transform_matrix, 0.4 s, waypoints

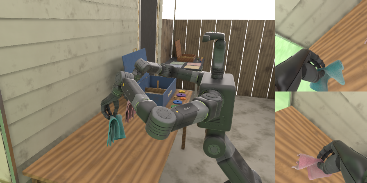R 499 40 1108, -14 -1 -99, 99 4 -14, 6, tips 11 37 124, 22 58 125, 4 59 126, -13 53 122, -28 54 109. L 478 311 1106, -14 1 -99, -99 7 14, 4, tips 11 -39 123, 21 -57 125, 3 -59 125, -12 -53 122, -28 -54 109. Base. Camera 11 1212 1572, 33 -89 -31, -94 -35 1
right matrix: -0.043 0.990 -0.138 0.499 0.999 0.042 -0.006 0.040 0.000 -0.138 -0.990 1.108; gripper: 0.006; thumb: 0.011 0.037 0.124; index: 0.022 0.058 0.125; middle: 0.004 0.059 0.126; ring: -0.013 0.053 0.122; little: -0.028 0.054 0.109
left matrix: -0.067 -0.988 -0.138 0.478 -0.998 0.066 0.011 0.311 -0.002 0.138 -0.990 1.106; gripper: 0.004; thumb: 0.011 -0.039 0.123; index: 0.021 -0.057 0.125; middle: 0.003 -0.059 0.125; ring: -0.012 -0.053 0.122; little: -0.028 -0.054 0.109
base: 0.000 0.000 0.000

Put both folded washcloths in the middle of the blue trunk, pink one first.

right matrix: -0.042 0.990 -0.138 0.499 0.999 0.041 -0.005 0.040 0.000 -0.138 -0.990 1.108; gripper: 0.000; thumb: 0.017 0.051 0.120; index: 0.021 0.049 0.122; middle: 0.004 0.054 0.123; ring: -0.012 0.052 0.122
left matrix: -0.066 -0.988 -0.137 0.478 -0.998 0.065 0.012 0.310 -0.003 0.138 -0.990 1.106; gripper: 0.000; thumb: 0.016 -0.050 0.119; index: 0.021 -0.050 0.122; middle: 0.004 -0.054 0.123; ring: -0.013 -0.053 0.121
base: 0.002 -0.095 -0.001
